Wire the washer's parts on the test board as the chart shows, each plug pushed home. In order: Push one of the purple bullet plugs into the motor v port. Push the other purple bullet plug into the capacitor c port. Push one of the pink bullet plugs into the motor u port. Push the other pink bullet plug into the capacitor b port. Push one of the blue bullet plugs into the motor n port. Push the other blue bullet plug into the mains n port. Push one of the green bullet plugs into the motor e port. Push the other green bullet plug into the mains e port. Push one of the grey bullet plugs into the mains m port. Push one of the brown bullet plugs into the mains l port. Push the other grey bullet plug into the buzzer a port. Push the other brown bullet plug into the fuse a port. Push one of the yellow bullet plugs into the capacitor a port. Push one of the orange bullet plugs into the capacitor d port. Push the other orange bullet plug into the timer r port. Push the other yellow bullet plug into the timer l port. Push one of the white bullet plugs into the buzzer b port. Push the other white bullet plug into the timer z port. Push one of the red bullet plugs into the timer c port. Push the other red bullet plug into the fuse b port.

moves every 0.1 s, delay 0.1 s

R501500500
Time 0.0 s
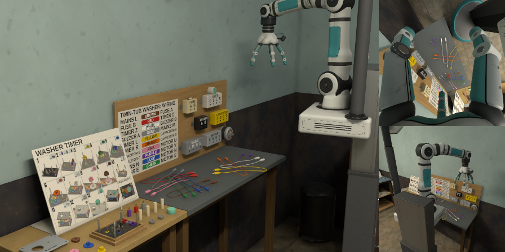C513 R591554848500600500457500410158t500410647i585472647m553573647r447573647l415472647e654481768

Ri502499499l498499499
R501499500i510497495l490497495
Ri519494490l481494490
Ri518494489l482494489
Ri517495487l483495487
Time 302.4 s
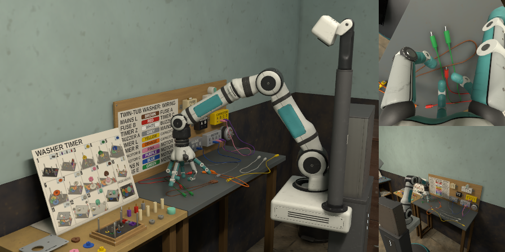C513 R490668727508600494421510561041t500471633i610464632m517522633r483523632l388463630e574559708

R505496495500464500500
R504496495500465501500
R504496495500465501500
R504497495500464500500
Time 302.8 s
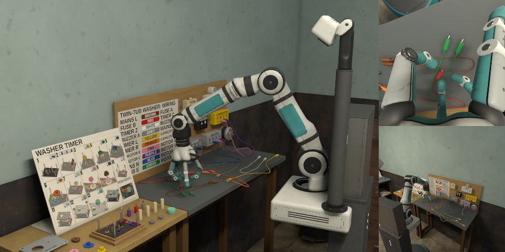C513 R492666725509600498401509512039t500473632i610464631m517522633r483522632l388463630e575558706

R504497496500464500500
R503497496500464500500
R503498496500465501500
R503499496500465501500
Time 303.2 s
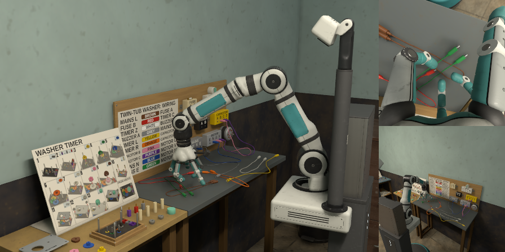C513 R492665723508600503407509464039t500473632i611464631m517522633r483522632l388463630e577557704

R503498497500464500500
R503498497500464500500
R503499497500465500500
R503499497500465500500
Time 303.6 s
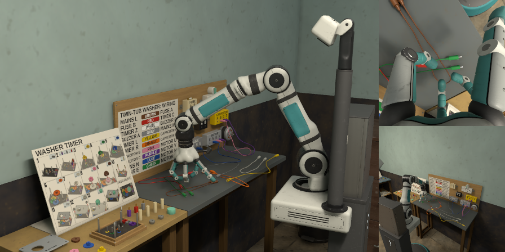C513 R493665722505600507444508418039t500473632i611464631m517522633r483522632l388463630e580556703

R502499497499464500500
R502499496499464500500
R502499497500465501500
R503500497500465501500
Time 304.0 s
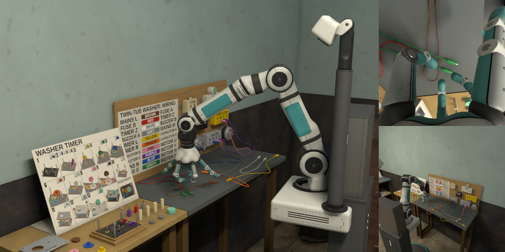C513 R494665720502600508488508401039t500473632i611464631m517522633r483522632l388463630e581555702

R503501497499464500500
R502501498499464500500
R501501498500467500500
R502502498500470500500
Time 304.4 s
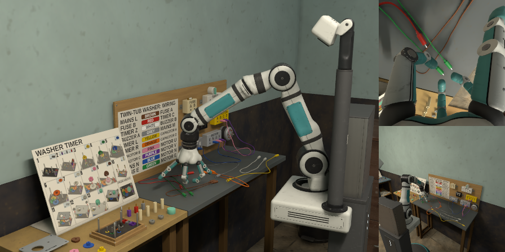C513 R494666719497600506546507411039t500473632i611464631m517522633r483522632l388463630e584554701

R502504498500474500500
R501505499500480500500
R501503500500489500500
hold
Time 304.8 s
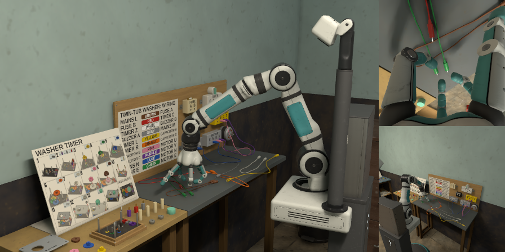C513 R494668718496600506570507429039t500473632i611464631m517522633r483522632l388463630e584554701

hold
hold
R499505504499500500500
R497511508
R498514507500499501500
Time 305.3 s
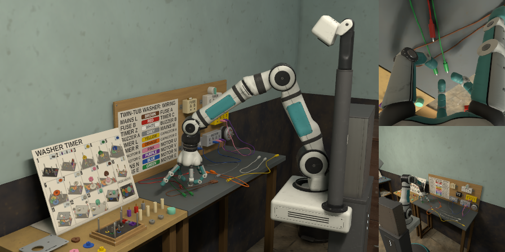C513 R493670719496600505570506429039t500473632i611464631m517522633r483522632l388463630e582555702

R500514503
R501515501
R501514500
R501512500
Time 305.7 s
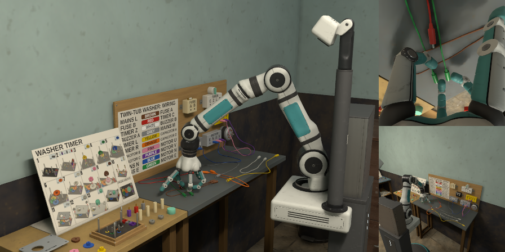C513 R493676720495600505571507430039t500473632i611464631m517522633r483522632l388463630e579556703

R502508500
R501505501
R501503501
hold
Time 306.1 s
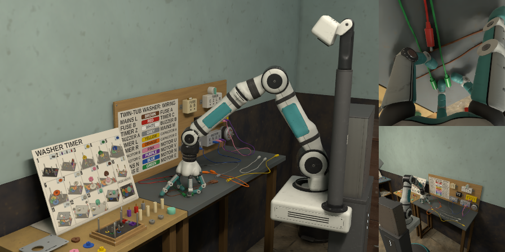C513 R493680720495600505571507430039t500473632i611464631m517522632r483522632l388463630e577557703

Rt500501500i502499498m499499500r501499500
Rt500505500m497497500r503496500
Rt500508500m495494500r505494500
Rt500504500m497497501r504495501
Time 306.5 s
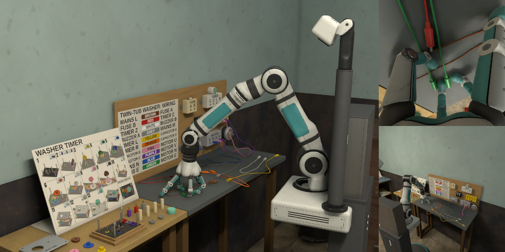C513 R493680720495600505571507430033t500476632i611464631m515520632r485520632l388463630e577557703

Rt500504500m500501501
Rt500504500r503497500
Rt500500499m499500499r501500499
Rt500501498i499500500m497497498r502499498l504501503
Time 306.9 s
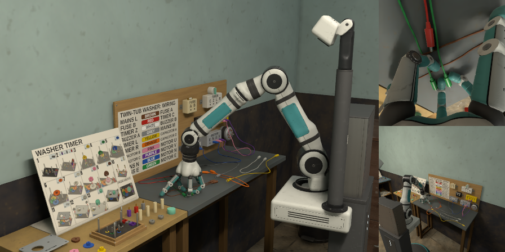C513 R493680720495600505571507430025t500481633i611464631m514518632r488516632l388463630e577557703

Rt500502497i496501504m496496498r502498498l506502505
Ri494502505l506502505
Rt500502499i494502505m496497499r503497499l506502505
Rt500502500i495502504r503498499l506502505
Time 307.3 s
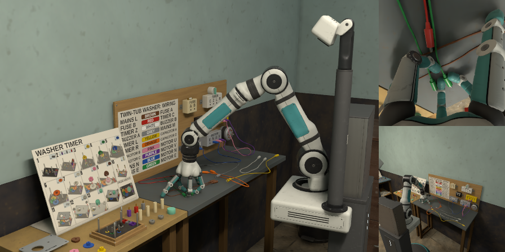C513 R493681720495600505571507430021t500483630i606465635m513515631r488514631l394465634e577557703

Ri494502504m497498499l506502504
Rm496498498r504498498l506502504
Rt500502499i495502504m496498498l506502504
Ri494502504r504498498l506502504
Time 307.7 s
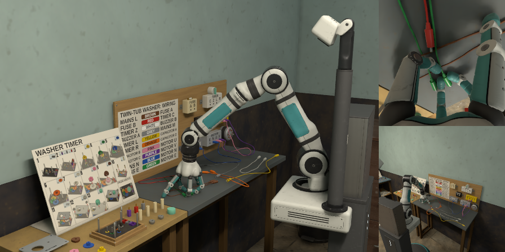C513 R493680720495600505571508430018t500485630i603466637m512514631r488513631l398467637e577557703

Rm496498499l506502504
Rt500501500i496502503l506502504
Ri494502504l506502504
R502499500t500501500m496498498r505498499l506502504
